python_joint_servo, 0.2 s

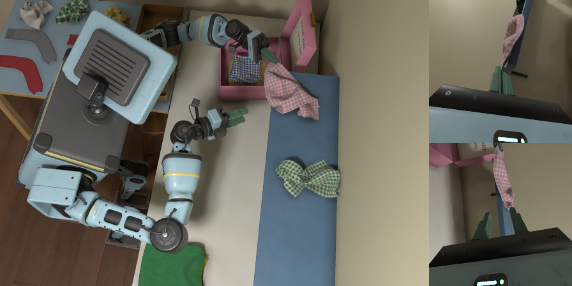R joints 123 19 -80 115 22 -68 -14, 560 82 1134, 84 52 -17, 15 8 99, 40. L joints 72 54 -20 95 126 -31 -144, 648 313 1129, 70 -70 18, 13 -12 -98, 2. Torso joints 367. Base. Camera 578 -639 2399, -7 43 -90, 99 13 -1
right.servo_j([2.139, 0.326, -1.389, 2.012, 0.378, -1.182, -0.240])
right.gripper.move(0.040)
left.servo_j([1.255, 0.944, -0.352, 1.650, 2.201, -0.539, -2.517])
left.gripper.move(0.002)
torso.move(0.367)
base.move(0.000, 0.000, 0.000)

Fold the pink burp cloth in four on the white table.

left.servo_j([1.314, 1.052, -0.450, 1.722, 2.127, -0.498, -2.359])
left.gripper.move(0.000)
